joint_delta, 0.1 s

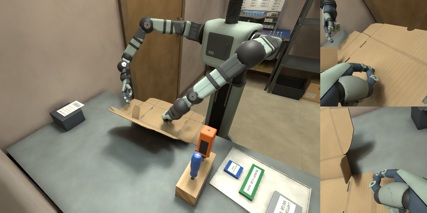R joints 108 34 2 74 -42 -32 22, 539 -232 873, -30 83 -47, 87 3 -50, 0, tips 28 66 80, 24 92 102, 5 34 54, -8 31 50. L joints 104 10 32 79 1 -32 -76, 491 34 813, -22 6 -97, -17 98 10, 0, tips 28 -66 80, 24 -92 103, 5 -33 54, -9 -32 50. Torso joints 722. Base. Camera 927 461 1391, -51 -61 -61, -76 65 -2

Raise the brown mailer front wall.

R510520468549464546416500t499499500i499500500m500500500r500500500 L495483495493515505507500t500500500i496500499m500500500r500501501 B500500500
